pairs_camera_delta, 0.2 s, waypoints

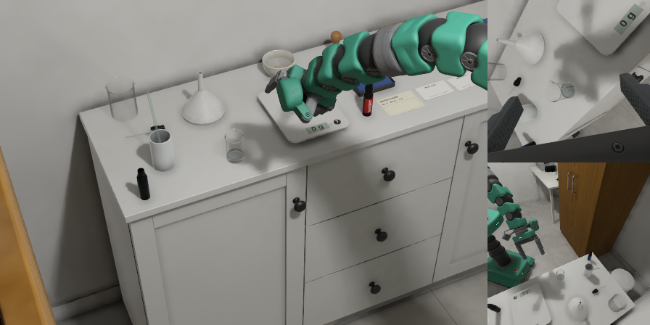R 111 -141 1815, -31 19 93, 88 42 21, 110. Camera 1339, -3 -74 -68

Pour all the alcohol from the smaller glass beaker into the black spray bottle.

position x=-10 y=+6 z=+14 rotation rx=+3.5 ry=-6.1 rz=-6.1
